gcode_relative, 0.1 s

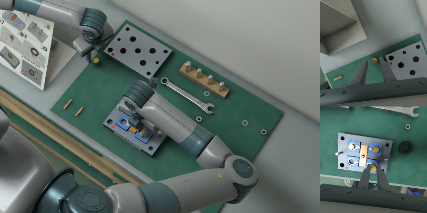R 436 -108 95, 0 0 -100, -1 -100 0, 19. L 571 198 78, 3 18 -98, 96 -26 -2, 39. Base. Camera -10 -527 1658, 32 25 -92, 57 -82 -3

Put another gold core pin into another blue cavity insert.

T1 G91 G1 X0.0 Y0.0 Z-4.7 A0.0 B0.0 C0.0 S10.2
